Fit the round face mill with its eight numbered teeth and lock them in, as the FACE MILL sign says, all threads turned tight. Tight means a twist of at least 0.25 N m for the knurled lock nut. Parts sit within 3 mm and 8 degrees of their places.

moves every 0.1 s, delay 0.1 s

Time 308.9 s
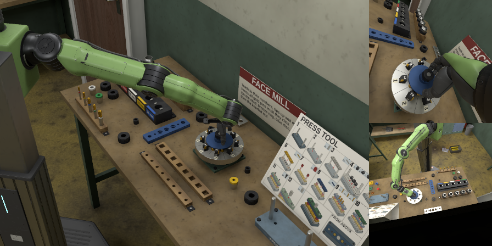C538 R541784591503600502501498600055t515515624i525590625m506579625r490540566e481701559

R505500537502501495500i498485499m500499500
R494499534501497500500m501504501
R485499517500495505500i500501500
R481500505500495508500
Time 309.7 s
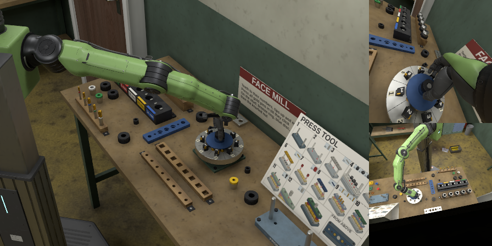C538 R537784598498600503496497600053t514511625i524579626m506579625r490540566e483699562

R502500493t502504500
R501500497t498499500
R500500499500501500500
R498500498500500501500t498498500
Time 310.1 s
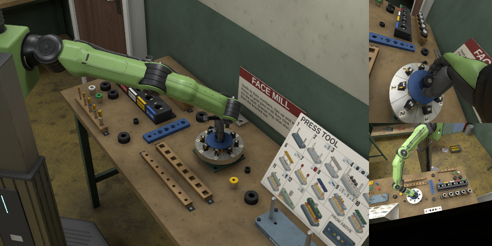C538 R538784596499600503496497600048t517516624i524579626m506579625r490540566e482700561

R490500490501496503500
R485501481501494505500
R494501484500498502500
R507500493499503498500
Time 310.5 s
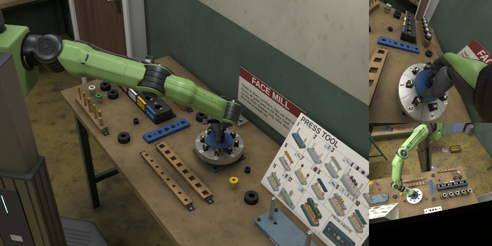C538 R534785591494600504492495600052t515515624i524579626m506585626r490540566e482702560

R515499497499506495500m500491499
R518500496499507494500m499488499
R520500494498508494500m498486498
R520500495498508493500i497493499m499486497
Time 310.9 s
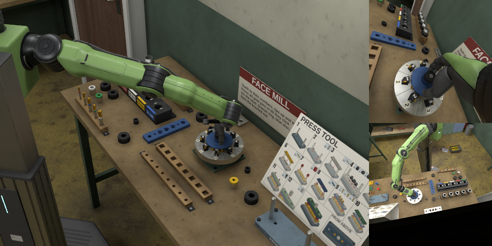C538 R538784591499600503497496600057t515515624i526585626m507587626r490540566e481702559

R515500515500505493500i496488499m499489497
R506500536502501494500i497486499m500500501
R494499534501498500500m500505502
R485499516500496505500i501501500m501506501
